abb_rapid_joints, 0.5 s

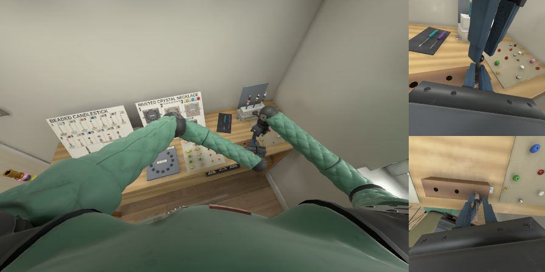R joints 14 48 -29 114 48 -97 5, 613 -358 118, 0 0 -100, 53 -85 0, 26. L joints 60 -9 -120 85 -10 -88 -65, 604 -355 73, 92 -20 -33, -21 -98 0, 10. Torso joints 901. Base. Camera 133 -10 848, 56 -2 -83, -4 -100 0
T_ROB_R: MoveAbsJ [13.8,47.9,-29.4,113.6,48.3,-97.3,5.3], vmax, fine, tool0;
T_ROB_R: g_MoveTo 25.9;
T_ROB_L: MoveAbsJ [59.9,-9.2,-120.2,84.7,-10.4,-87.8,-65.0], vmax, fine, tool0;
T_ROB_L: g_MoveTo 9.5;
Set_torso [901.2];
Set_base [0.0,0.0,0.0];

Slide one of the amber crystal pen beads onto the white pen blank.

T_ROB_R: MoveAbsJ [18.9,51.2,-28.3,116.8,54.8,-102.0,7.1], vmax, fine, tool0;
T_ROB_L: MoveAbsJ [59.8,-9.1,-120.1,84.7,-9.9,-87.5,-65.1], vmax, fine, tool0;
T_ROB_L: g_MoveTo 0.1;
Set_torso [900.0];
